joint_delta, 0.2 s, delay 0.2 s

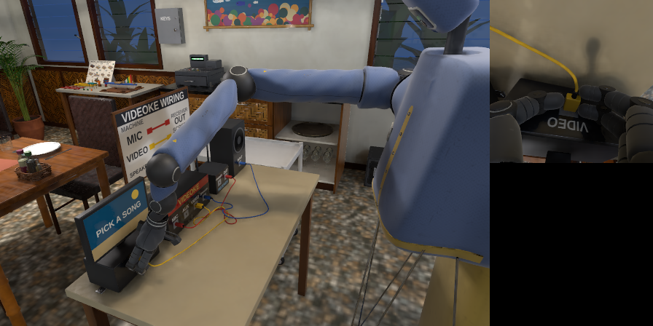R joints 94 -3 -113 78 -66 -14 82, 868 209 44, 39 -2 -92, 0 100 -2, 20, tips 0 -22 158, 15 20 159, -15 21 160. Torso joints 681. Base. Camera 351 916 747, 22 -88 -42, -97 -23 -3

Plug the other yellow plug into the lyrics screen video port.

R527512513544483506530512t500495500i500506500m500506500 B500500500
